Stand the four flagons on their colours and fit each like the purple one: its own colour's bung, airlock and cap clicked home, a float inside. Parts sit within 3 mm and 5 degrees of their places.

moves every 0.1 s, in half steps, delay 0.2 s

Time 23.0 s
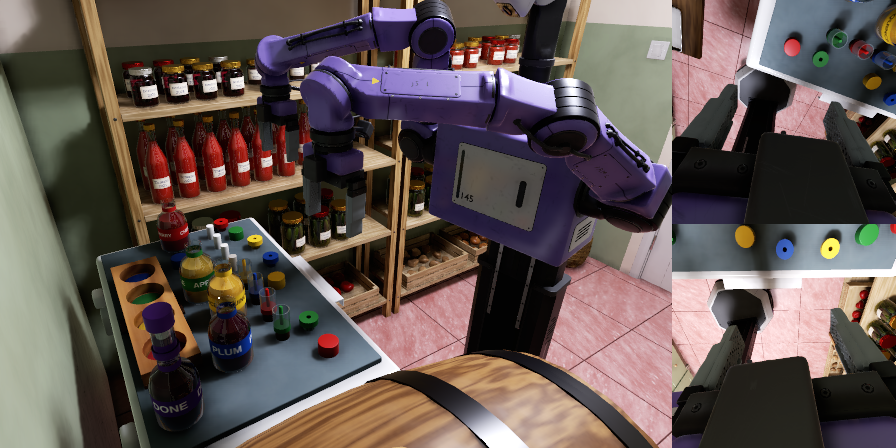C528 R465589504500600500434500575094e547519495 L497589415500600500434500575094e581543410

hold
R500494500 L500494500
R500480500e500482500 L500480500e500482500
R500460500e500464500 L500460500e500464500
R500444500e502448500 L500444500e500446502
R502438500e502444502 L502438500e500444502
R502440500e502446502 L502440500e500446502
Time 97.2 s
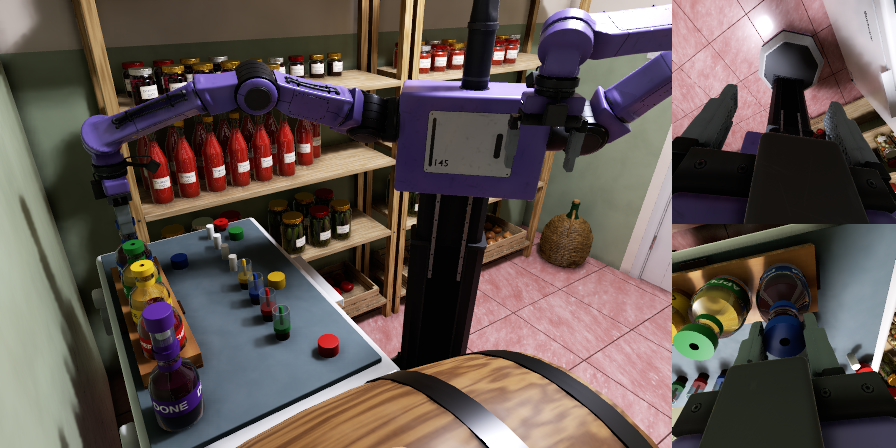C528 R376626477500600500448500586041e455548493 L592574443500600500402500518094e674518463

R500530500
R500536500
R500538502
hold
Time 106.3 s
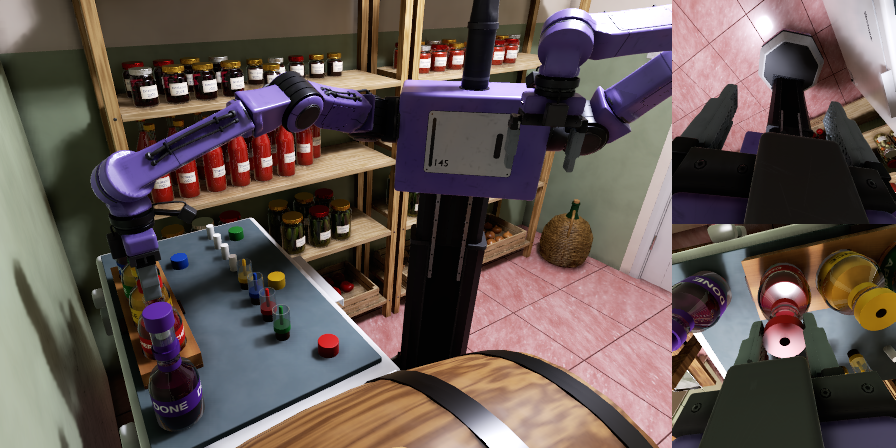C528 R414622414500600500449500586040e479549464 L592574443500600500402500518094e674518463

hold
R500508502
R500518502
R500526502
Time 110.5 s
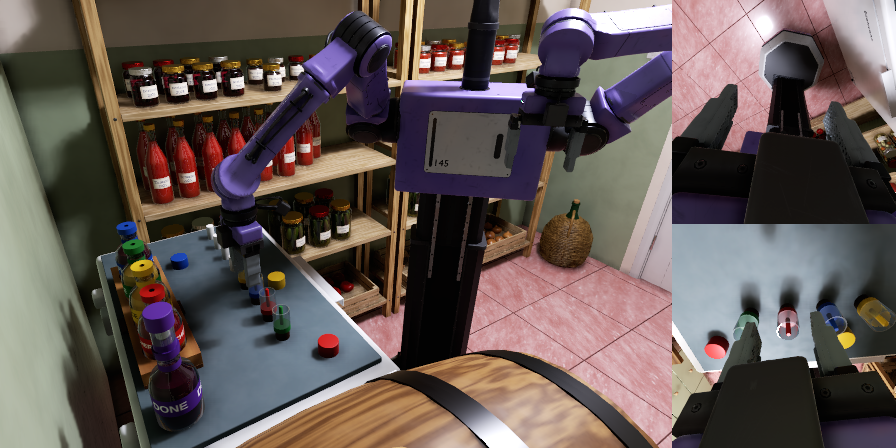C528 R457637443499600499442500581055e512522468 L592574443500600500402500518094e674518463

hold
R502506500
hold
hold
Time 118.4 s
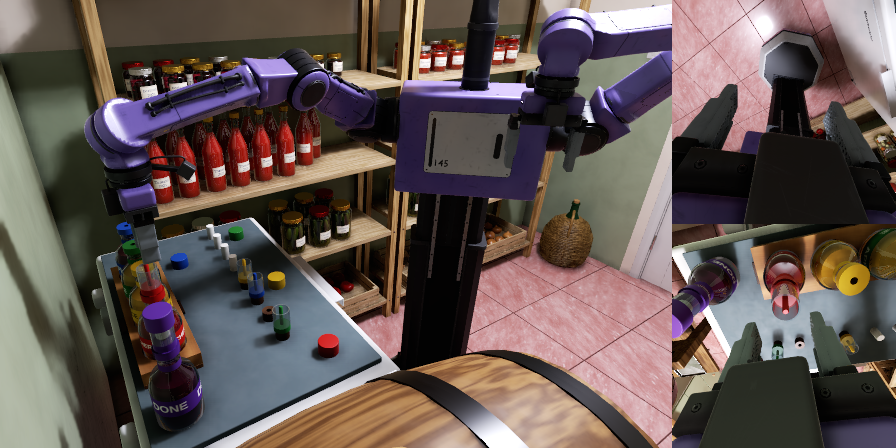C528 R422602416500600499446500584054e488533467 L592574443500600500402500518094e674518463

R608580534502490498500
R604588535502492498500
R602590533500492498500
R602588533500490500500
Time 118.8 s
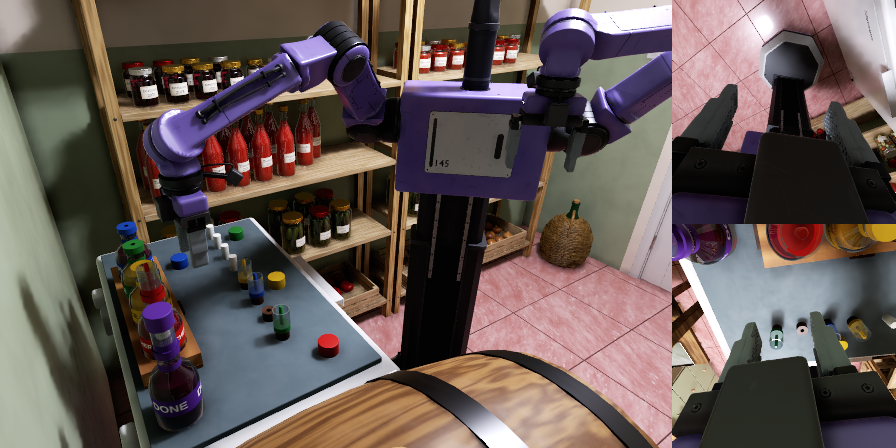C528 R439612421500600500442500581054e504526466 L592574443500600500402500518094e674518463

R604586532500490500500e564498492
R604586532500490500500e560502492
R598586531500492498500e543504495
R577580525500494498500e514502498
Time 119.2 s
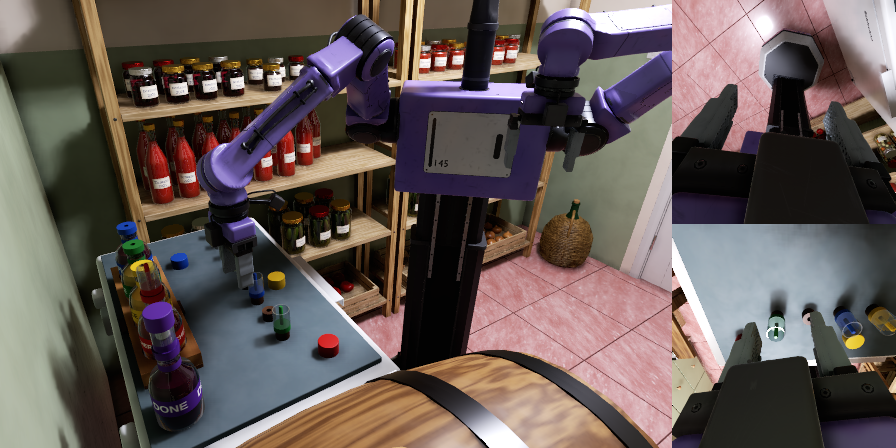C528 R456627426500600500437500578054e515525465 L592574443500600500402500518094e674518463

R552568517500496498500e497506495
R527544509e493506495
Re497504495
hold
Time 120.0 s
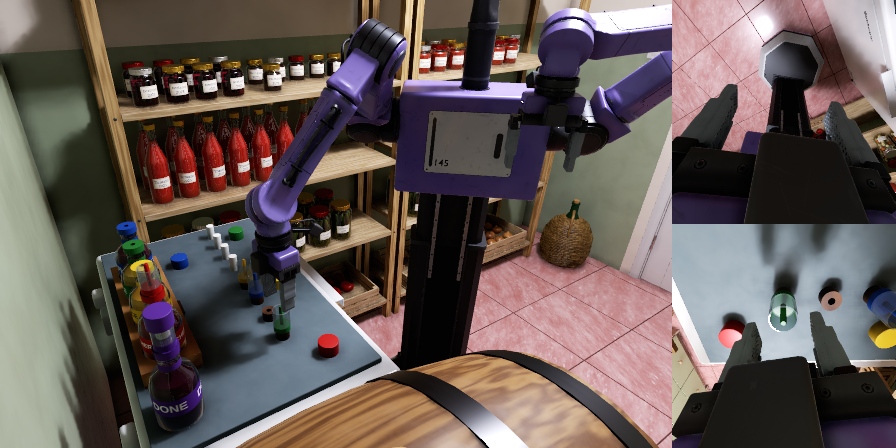C528 R470641430500600500435500576054e517526464 L592574443500600500402500518094e674518463

R502558500
R500568500
R500568498
R500558500500500502490
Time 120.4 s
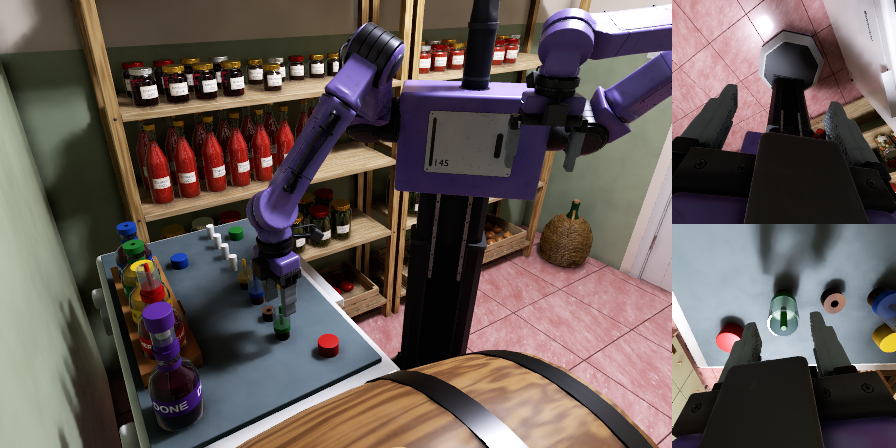C528 R470649431501600500435500576054e514530461 L592574443500600500402500518094e674518463

R500538500
R502522500
R502508500
hold
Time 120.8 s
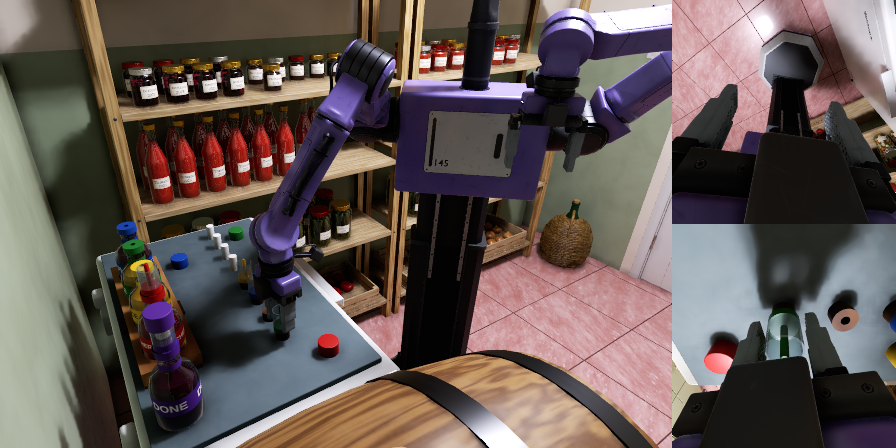C528 R470657430500600500435500576044e512535458 L592574443500600500402500518094e674518463

hold
R500500500500500500476
hold
R500500500
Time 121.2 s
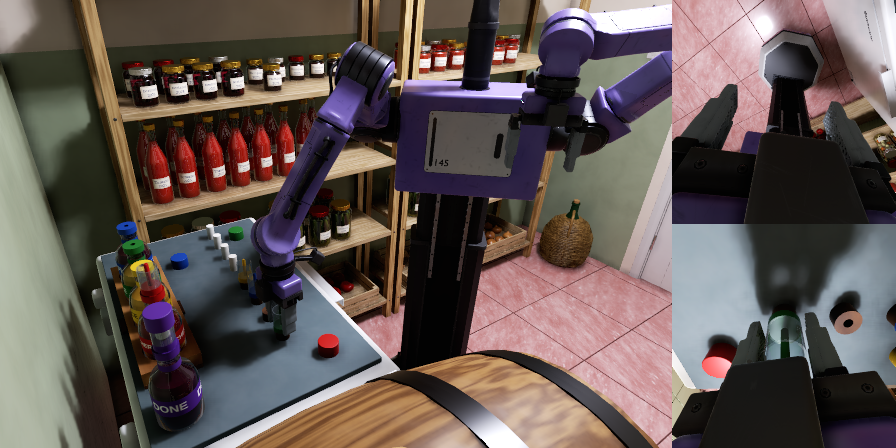C528 R470657430500600500435500576035e512535458 L592574443500600500402500518094e674518463

hold
R500496500
R500476500
R496450501
R479420507
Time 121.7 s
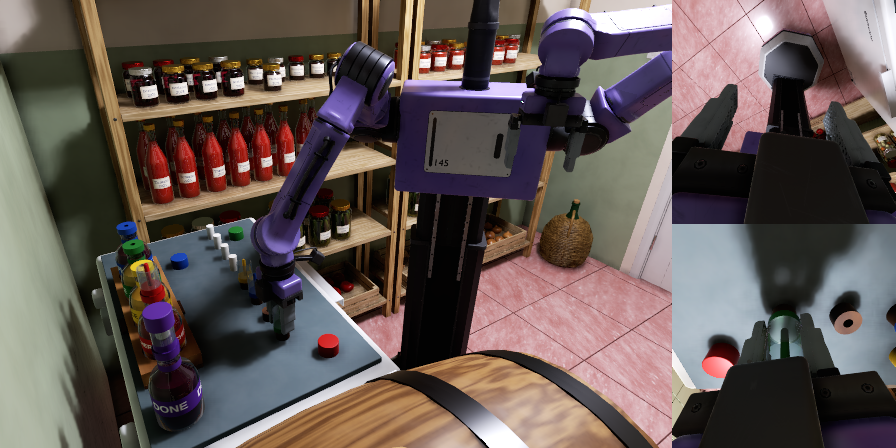C528 R470656430500600500435500576035e512534459 L592574443500600500402500518094e674518463

R457404513500502500500e507452534
R425408524500504500500e485460532
R399424532500506498500e464474524
R382438537500508498500
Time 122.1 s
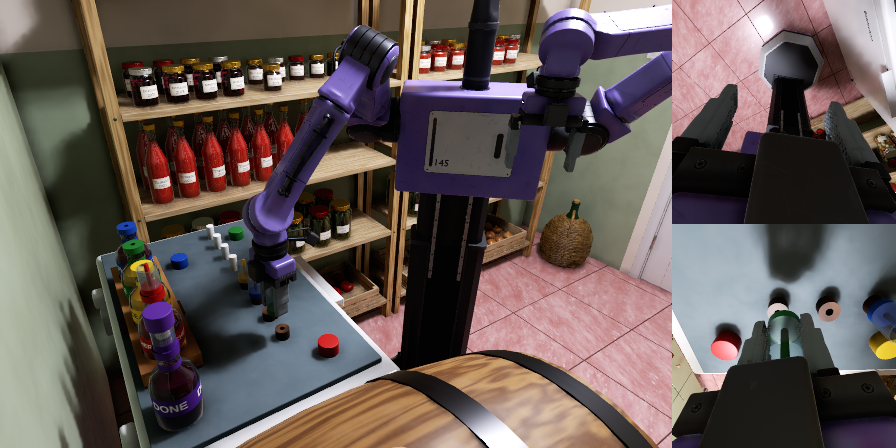C528 R462641433500600500436500576035e513527464 L592574443500600500402500518094e674518463

R376444538502508500500
R376446538502508500500
R376444538502508502500
R378444539500508502500
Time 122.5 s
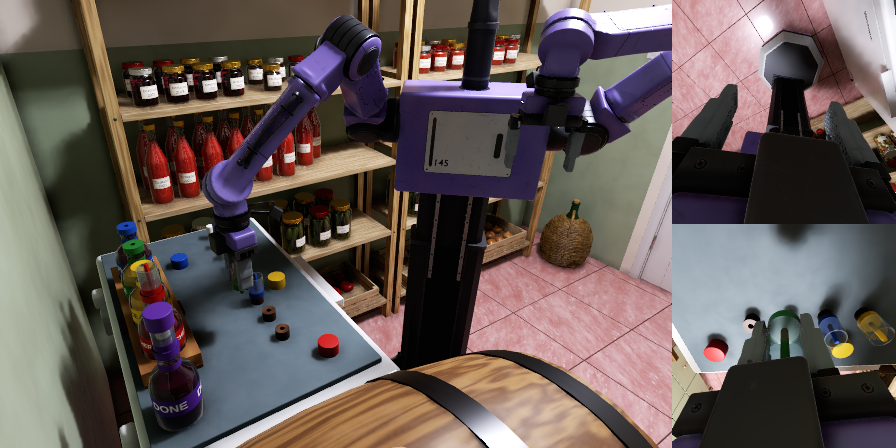C528 R444632438501600500439500579035e503524467 L592574443500600500402500518094e674518463

R378444539500508502500e431508523
R376446538500506500500e429516523
R376446538500506500500
R376446536500508500500
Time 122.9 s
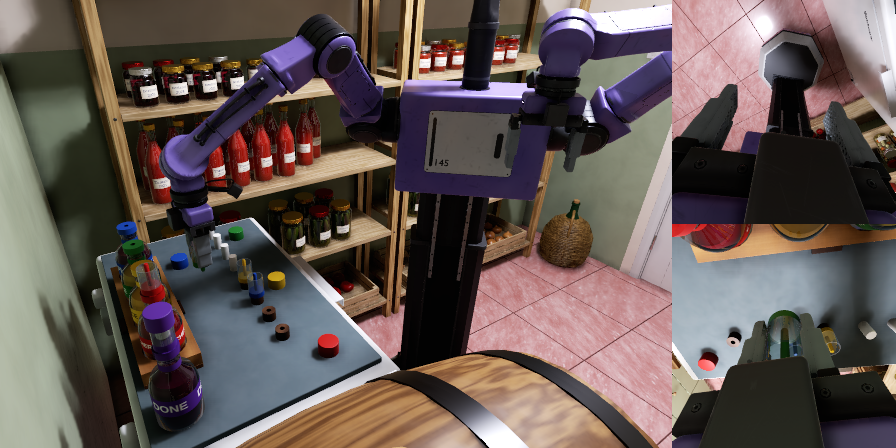C528 R424623445500600500442500582035e491525472 L592574443500600500402500518094e674518463

R376446538500508502500
R376452540500508502500
R378464539500508502500
R402492530
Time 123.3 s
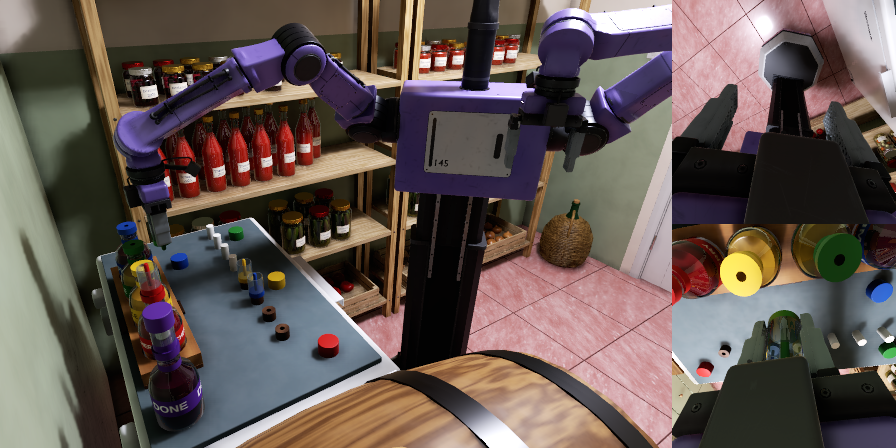C528 R400613452501600500446500584035e477530477 L592574443500600500402500518094e674518463

R432518521500504502500
R466526511
R488516502
hold
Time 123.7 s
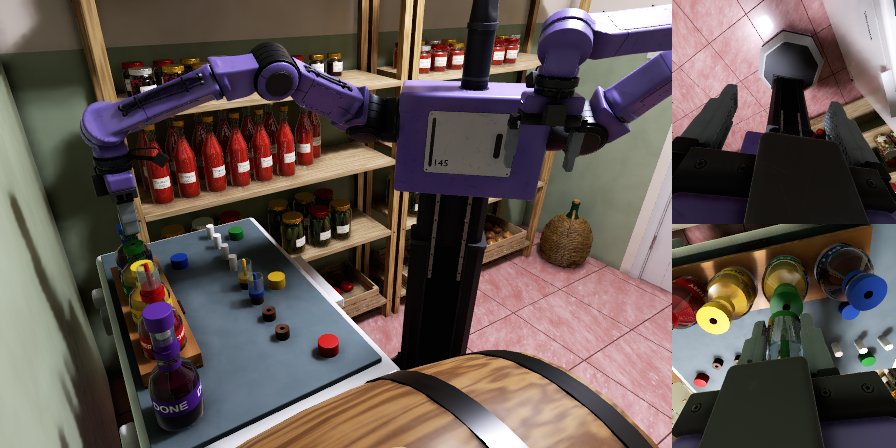C528 R389614456501600500448500586035e466539482 L592574443500600500402500518094e674518463

hold
hold
R500508500
R500518500
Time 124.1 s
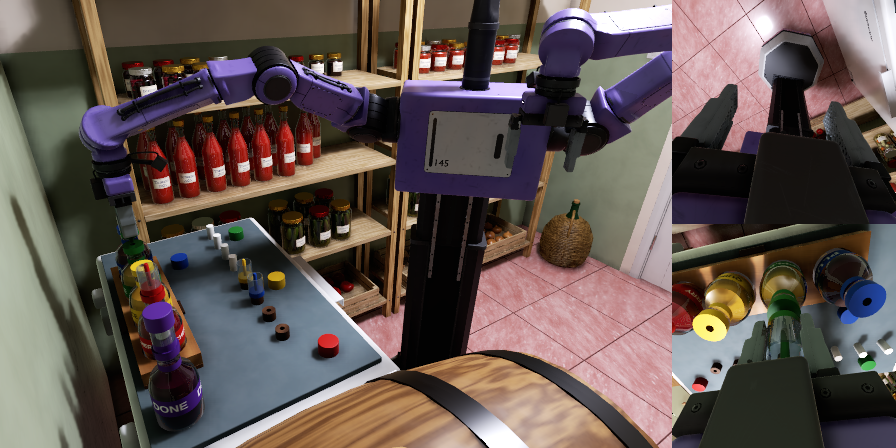C528 R389615456500600500448500586035e466539482 L592574443500600500402500518094e674518463

R500530498
R502536498
R500536500
R500534500
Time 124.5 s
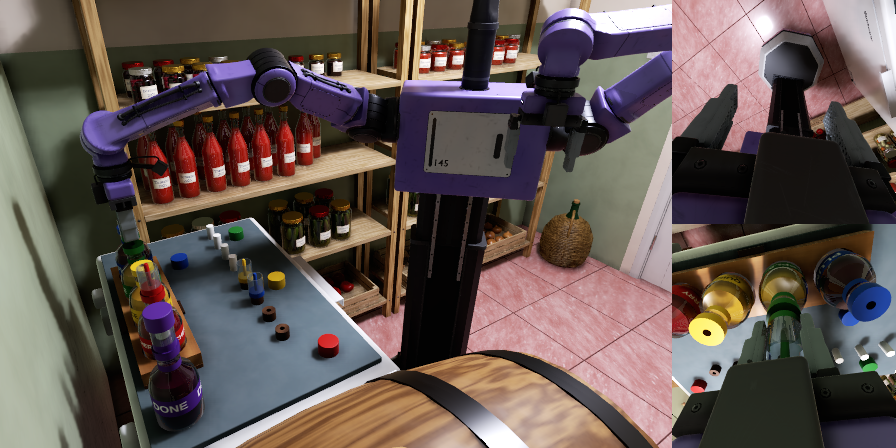C528 R389620456500600500448500586035e465541481 L592574443500600500402500518094e674518463

R500530500
R500538500e498518489
hold
R498538500
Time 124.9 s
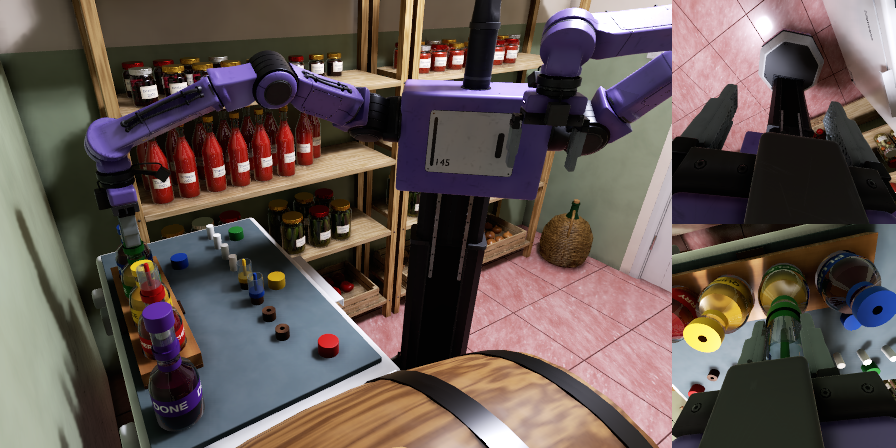C528 R389621456498600500448499585035e465542481 L593574444499600500402500518094e674518463

hold
hold
R498516500
R498498500
R498494500
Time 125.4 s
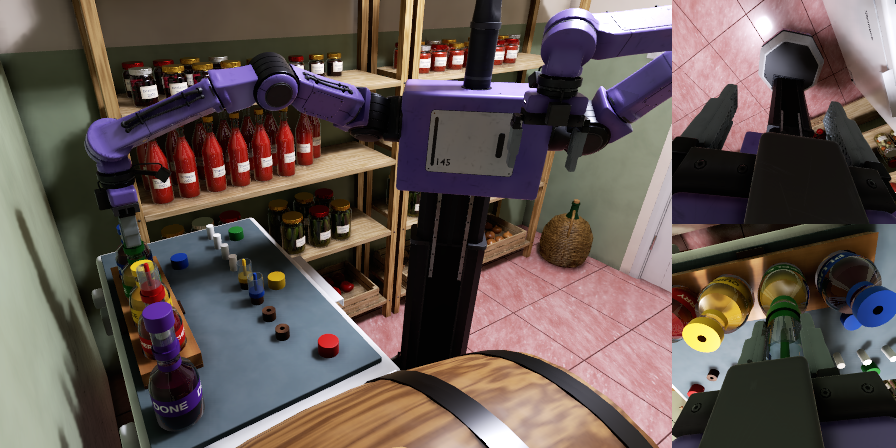C528 R389621456499600500448500585035e465543480 L593574444499600500402499518094e674518463

hold
hold
hold
hold
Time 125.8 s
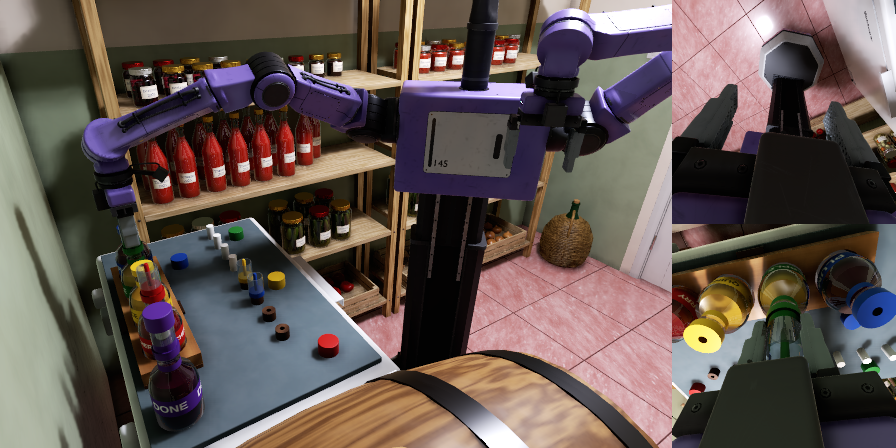C528 R388620456500600500448500586035e465542481 L592574443500600500402500518094e674518463

hold
R500494500500500500519
hold
hold
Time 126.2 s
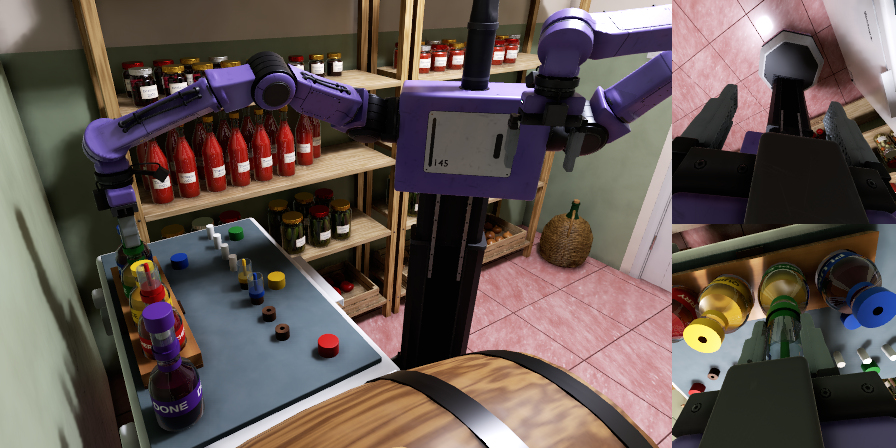C528 R388620456500600500448500586035e465542481 L592574443500600500402500518094e674518463

hold
R500498500
R500478500
R500452500
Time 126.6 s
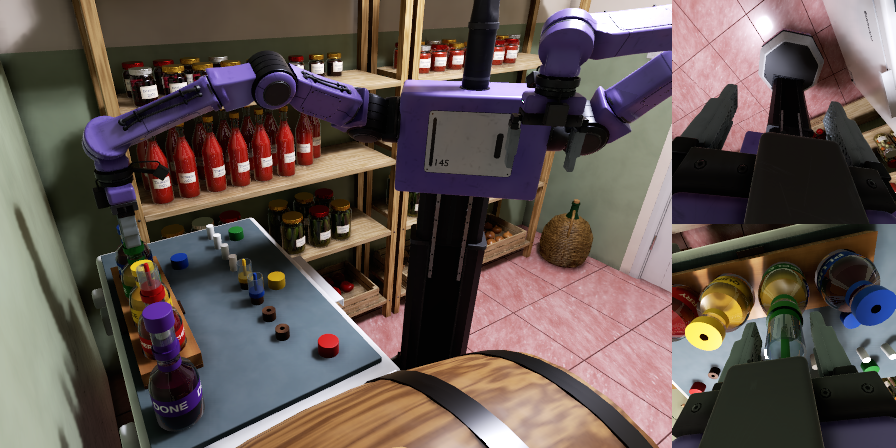C528 R389620456500600500448500586054e465541481 L592574443500600500402500518094e674518463

R502414500
R508392503
R535406512
R565444523e565424499
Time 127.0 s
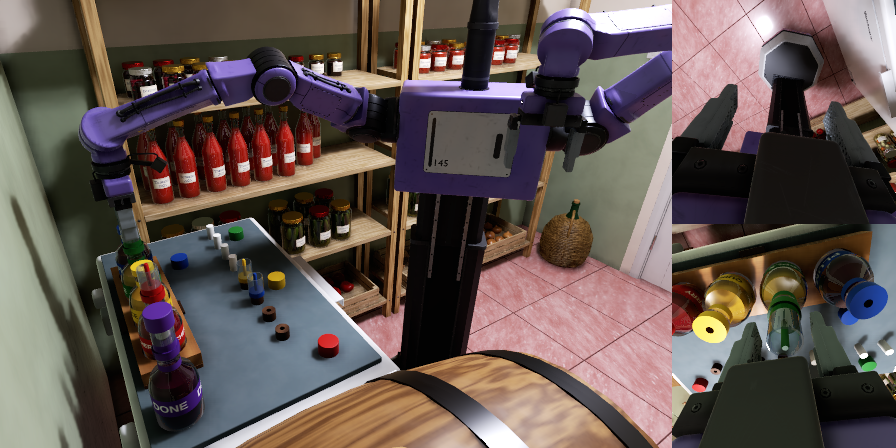C528 R388611456500600500448500586054e467537483 L592574443500600500402500518094e674518463

R592500534e583422487
R603540537e586436484
R607570540e576450484
R605582540e565464487
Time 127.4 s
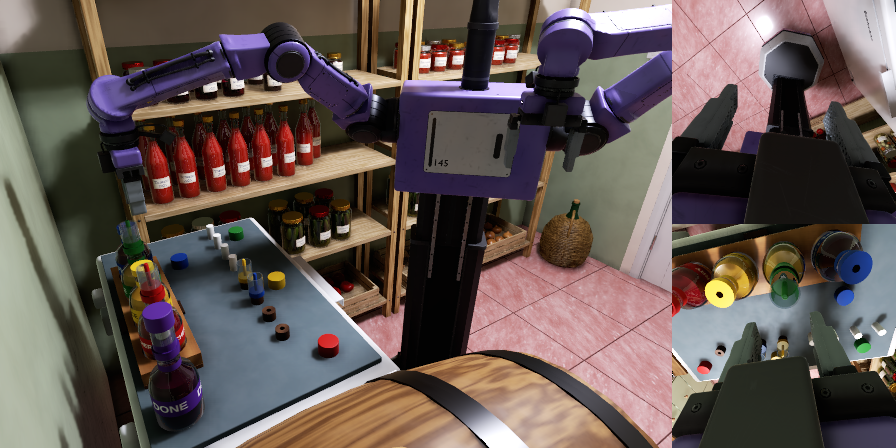C528 R399603459500600500448500586054e478524482 L592574443500600500402500518094e674518463

R603586539e557474487
R603586539
R603586539
R603584539
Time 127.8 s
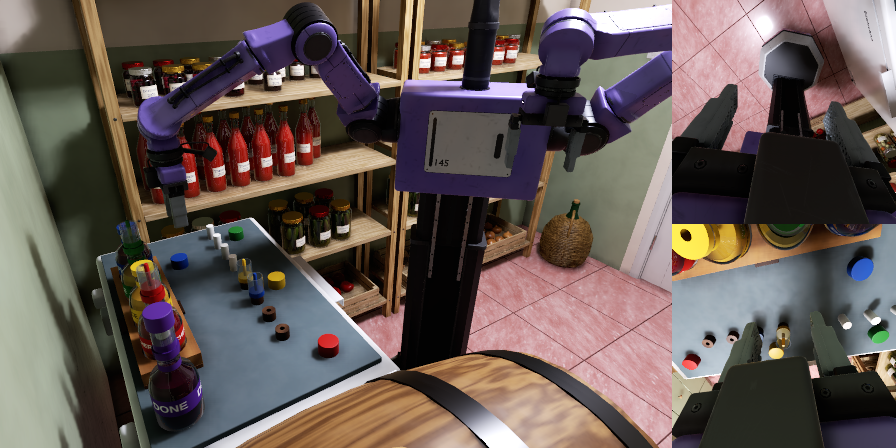C528 R416616466499600500448500586054e489519480 L592574443500600500402500518094e674518463

R603584537
R597584536
R576578529
R551568521
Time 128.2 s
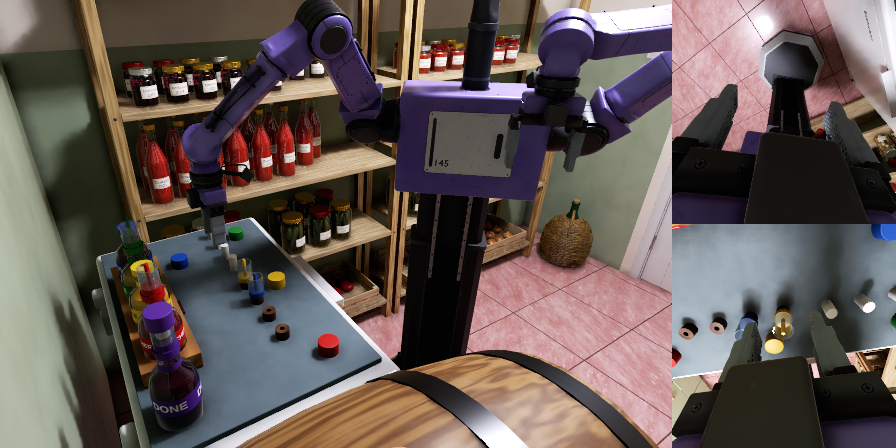C528 R434630472499600500448500586054e494517480 L592574443500600500402500518094e674518463

R527544511
R512522504e493508493
hold
hold
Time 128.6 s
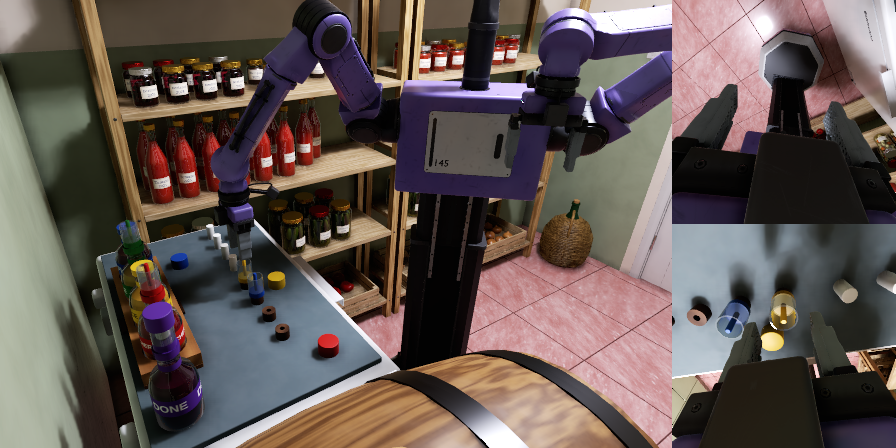C528 R442641475500600500448500586054e491518480 L592574443500600500402500518094e674518463

hold
R500516500
R500534500
R500558500
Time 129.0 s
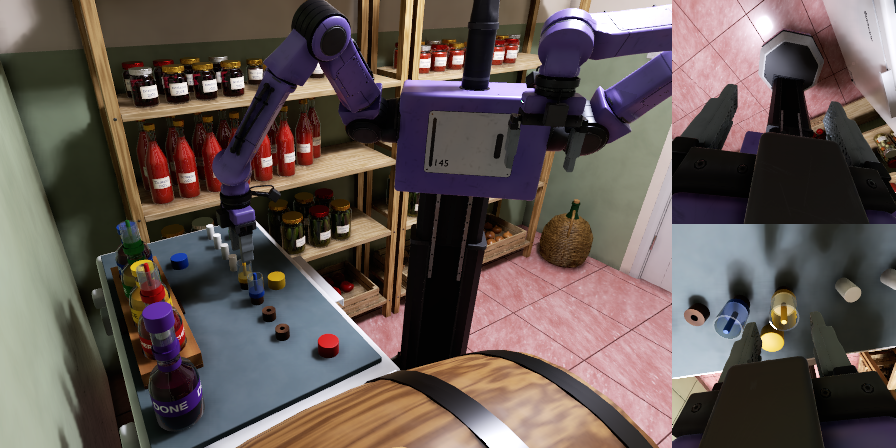C528 R443641475500600500448500586054e491518479 L592574443500600500402500518094e674518463

R500568500
R500568500
R500556500500500500490
R500538500
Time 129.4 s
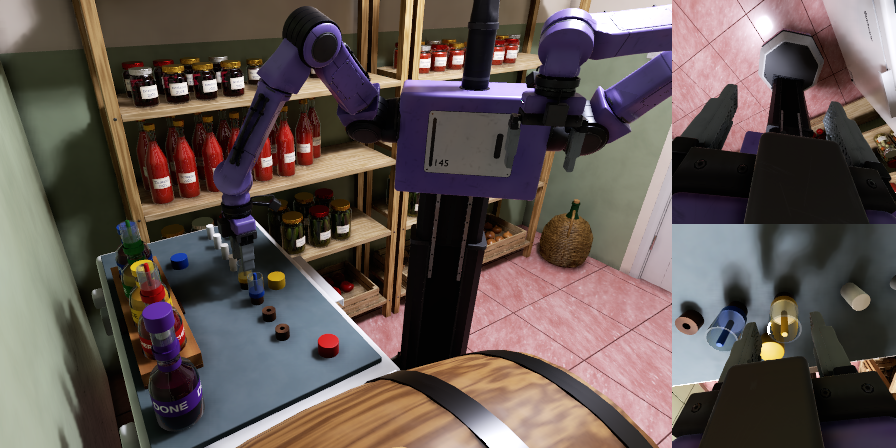C528 R443652475500600500448500586054e484524478 L592574443500600500402500518094e674518463

R500522500
hold
hold
hold
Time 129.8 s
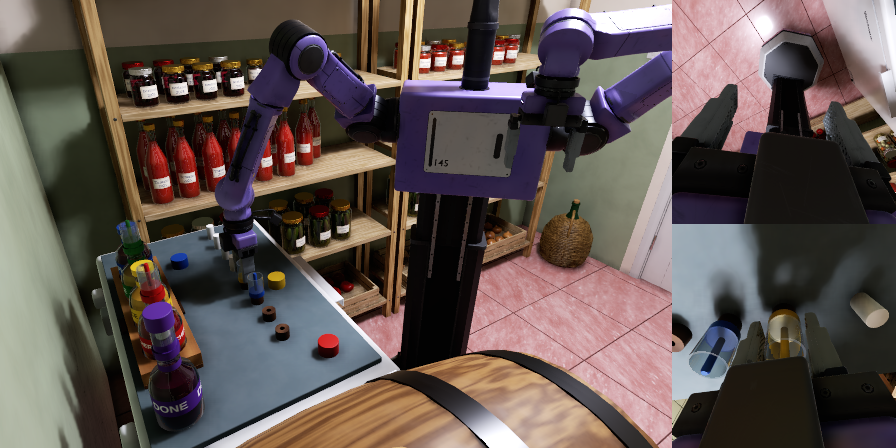C528 R442657475500600500448500586044e480527477 L592574443500600500402500518094e674518463

R500500498500500500476
hold
hold
R502500500
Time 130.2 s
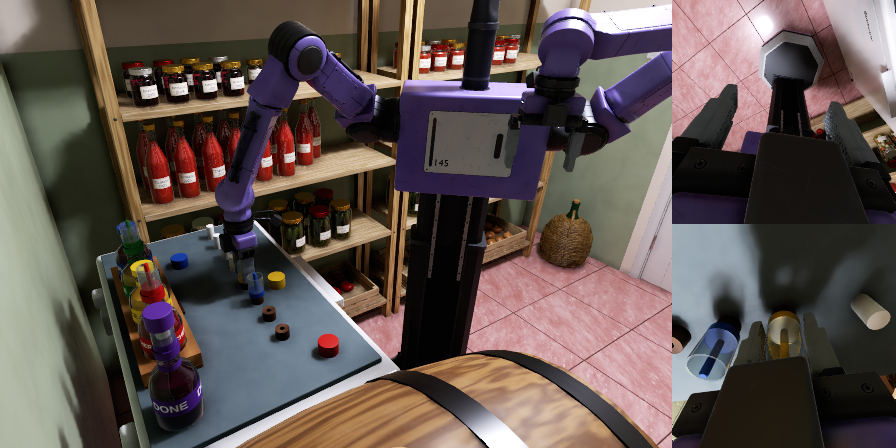C528 R442657475500600500448500586035e480527477 L592574443500600500402500518094e674518463

R502496500
R500476500
R498450498
R488416488
R474396475e565460499
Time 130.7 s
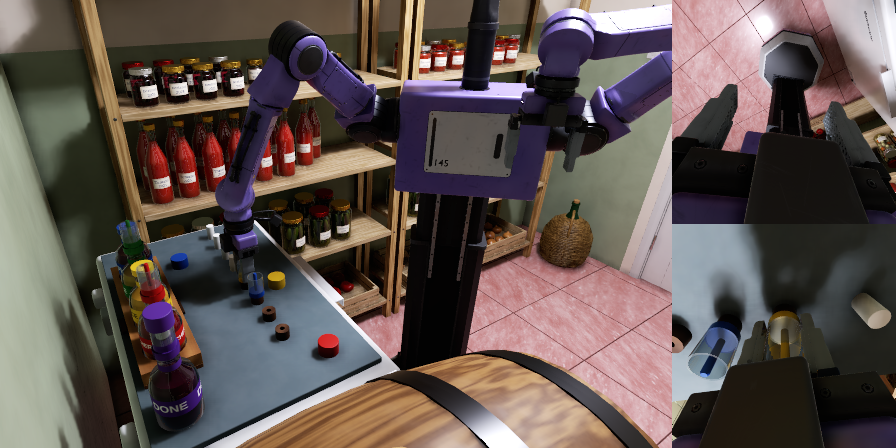C528 R442656475500600500448500586035e482525477 L592574443500600500402500518094e674518463

R453394454e556476491
R436404437e535494484
R423416424e511508484
R416420421e494516485
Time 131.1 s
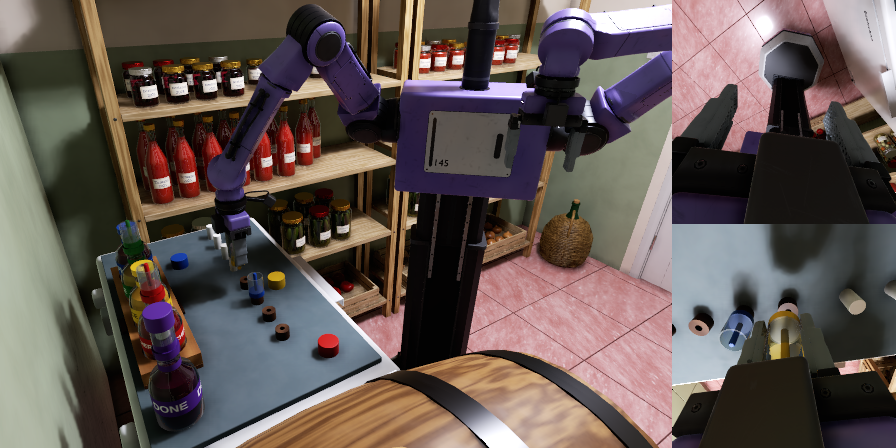C528 R438639470500600500448500586035e492520477 L592574444500600500402500518094e674518463

R416422419e484520489
R418420419e473524491
R420420420e464528494
R418424419
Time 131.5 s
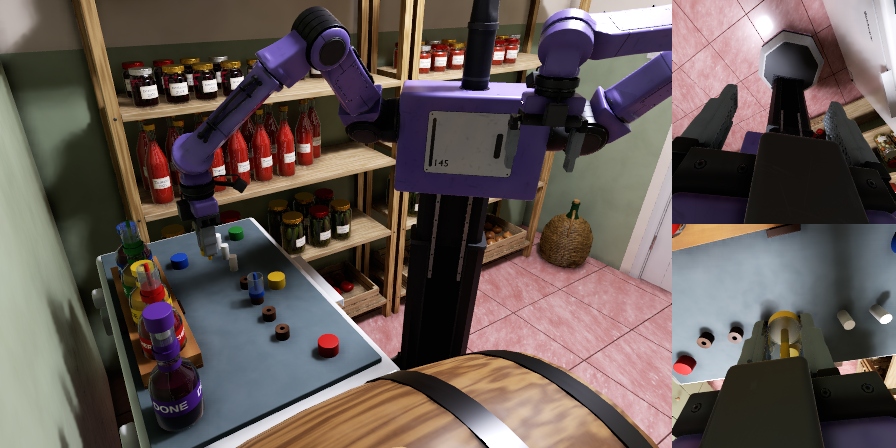C528 R424625457500600501448500586035e490523474 L592574443500600500402500518094e674518463

R413436415
R411454414
R427488429
R447516451
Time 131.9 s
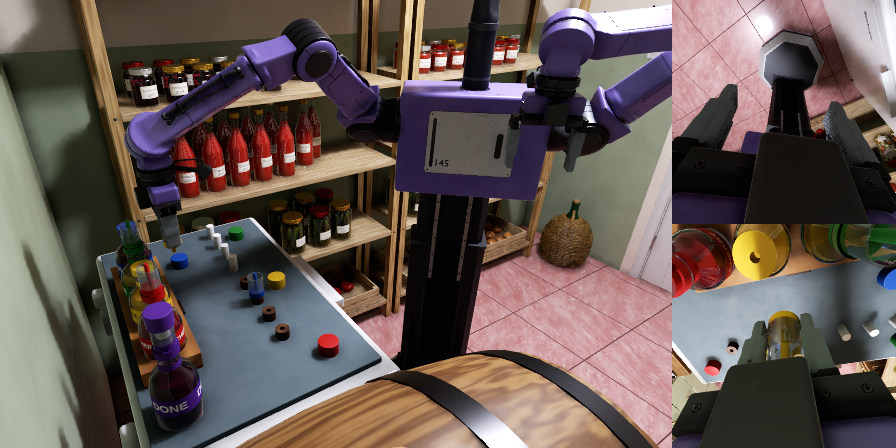C528 R408612441501600501448499586035e480531474 L592574443500600500402500518094e674518463

R474524473
hold
hold
R502500500
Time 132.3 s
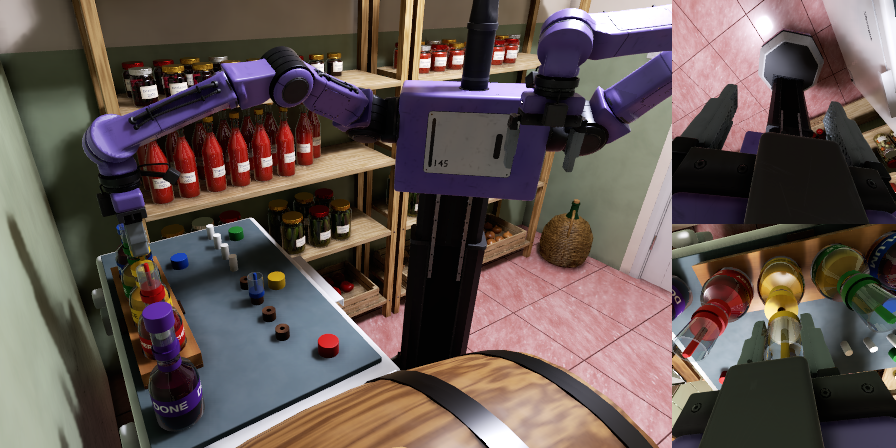C528 R401615435500600501448499586035e473540473 L592574443500600500402500518094e674518463

hold
hold
hold
R500502500
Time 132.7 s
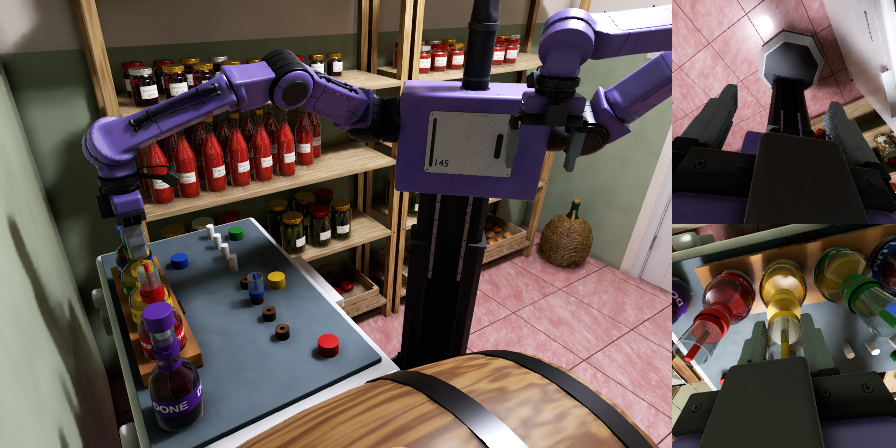C528 R401615435500600500448500586035e473540473 L592574443500600500402500518094e674518463

hold
hold
hold
hold
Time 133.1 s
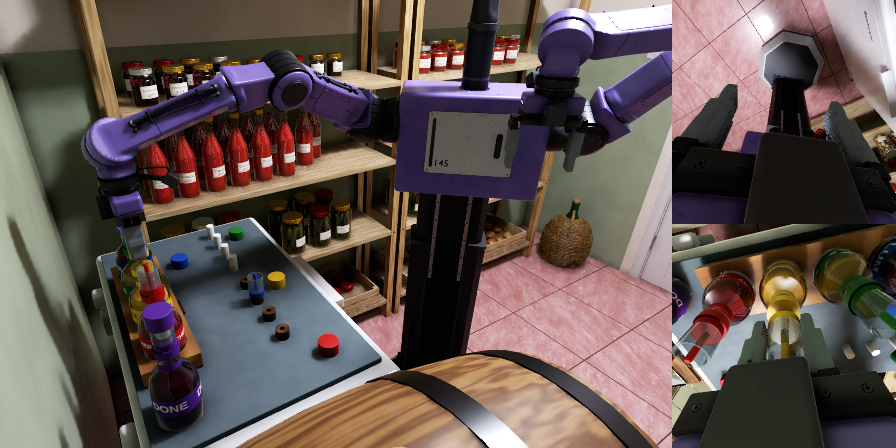C528 R401615435500600500448500586035e473540473 L592574443500600500402500518094e674518463

R500508498
R500516498
R500528498
R500532500
R502536500
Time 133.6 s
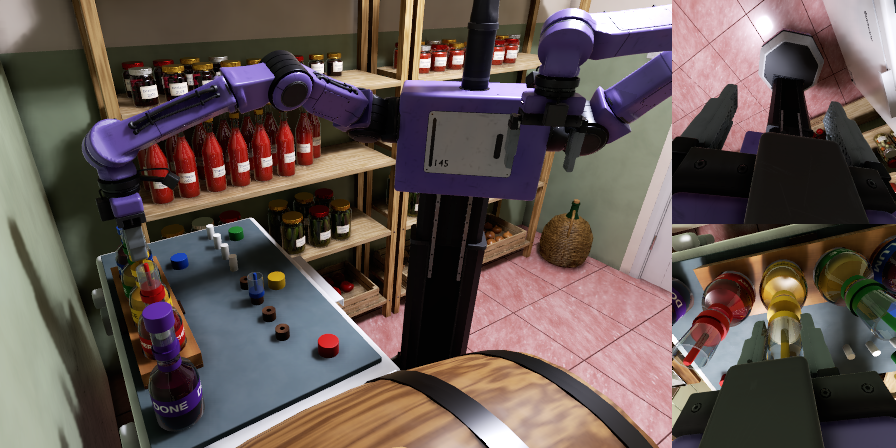C528 R401617435500600500448500586035e473541472 L592574443500600500402500518094e674518463

R502534500
R500530500
R500536500
hold
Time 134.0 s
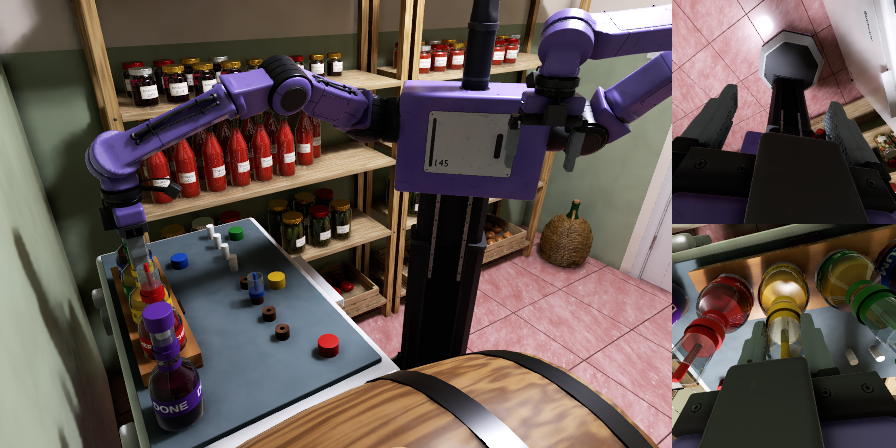C528 R401620435500600500448500586035e473543472 L592574444500600500402500518094e674518463

hold
hold
R498516500
R498500500
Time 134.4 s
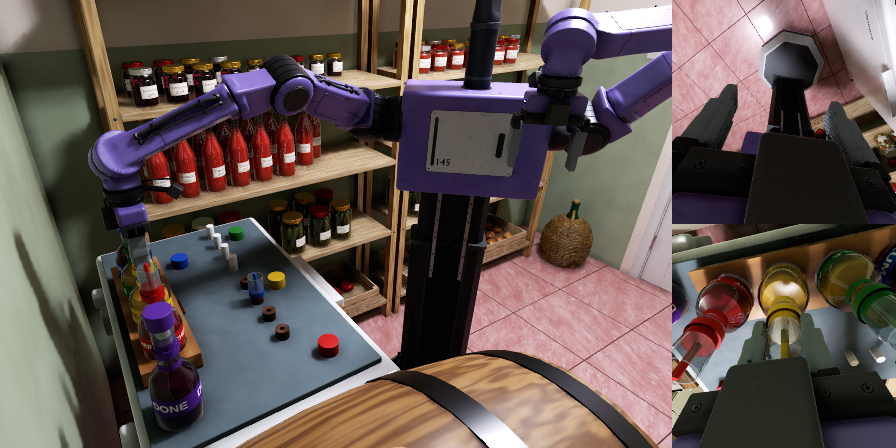C528 R402620435499600500448499586035e472543472 L593574444499600500402500518094e674518463

R498496500
R498494498
hold
R502494500
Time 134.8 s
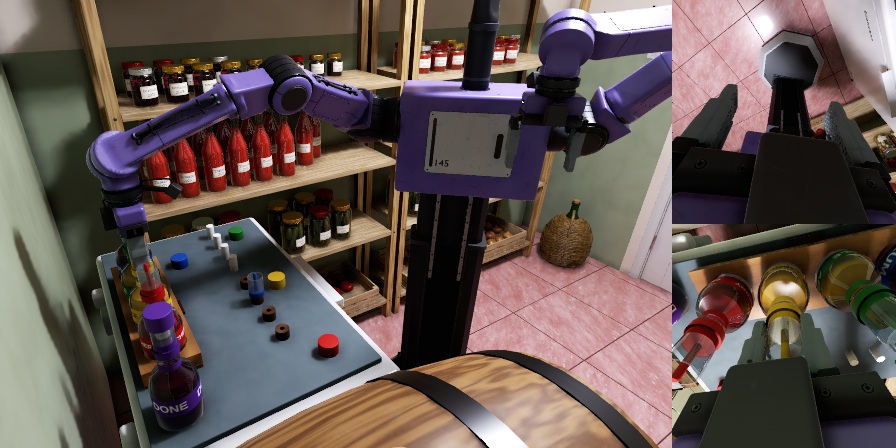C528 R401620435500600501448500586035e473542472 L592575443500600500402500518094e674518463

hold
hold
R500494500500500500519
hold
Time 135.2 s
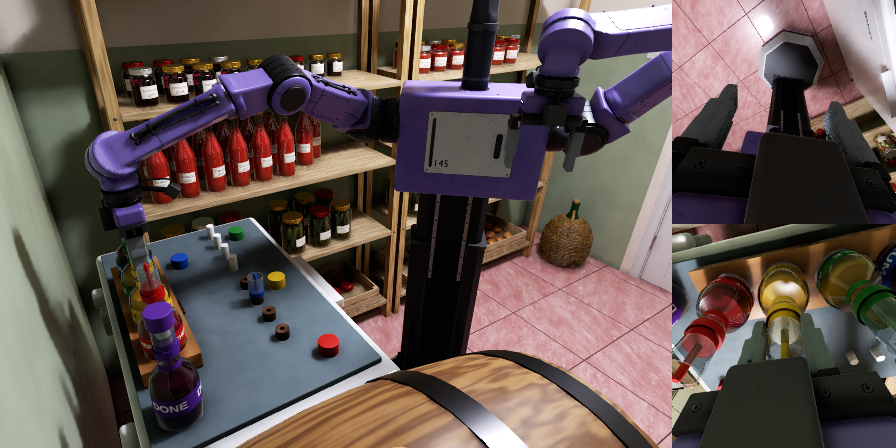C528 R401620435500600500448500586035e473542472 L592574443500600500402500518094e674518463

R502496500
hold
R500498500
R500480500
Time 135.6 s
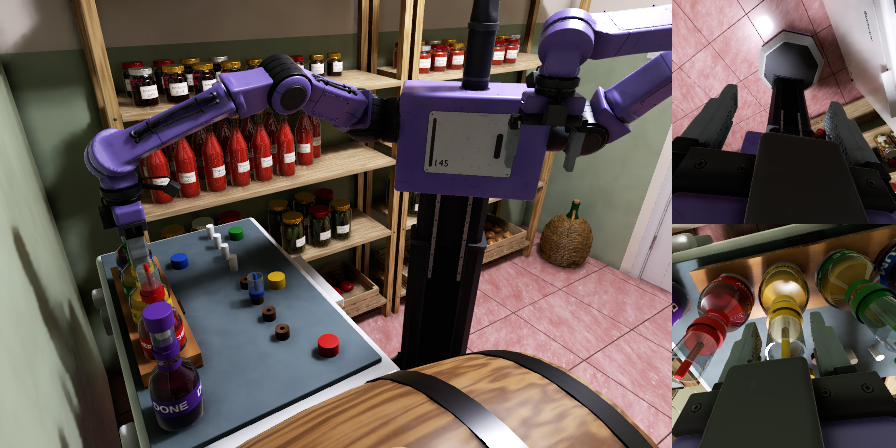C528 R401619435500600500448500586054e473542472 L592574443500600500402500518094e674518463

R500452500e510482504
R502416500e511470510
R508392503e516458515
R532408515500498500500e536436516
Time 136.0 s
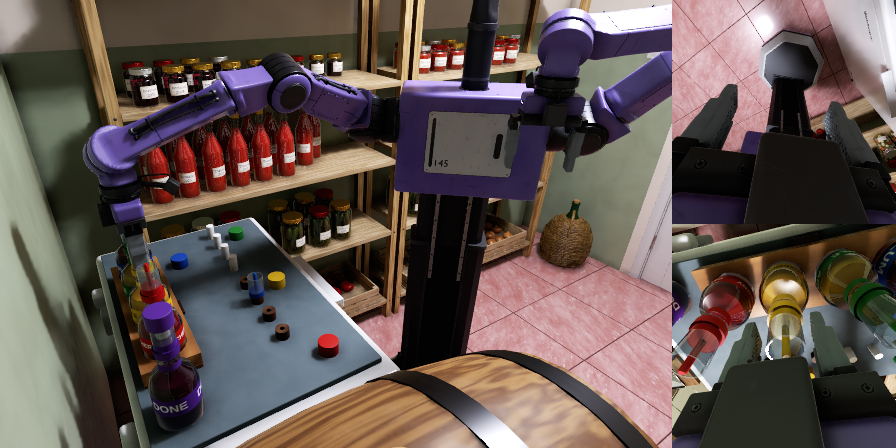C528 R401615435500600501448500586054e474540473 L592574443500600500402500518094e674518463

R560444530e563422512
R584500544500496500500e583422504
R597540551500496500500e587434500
R599568551500494500500e580452497
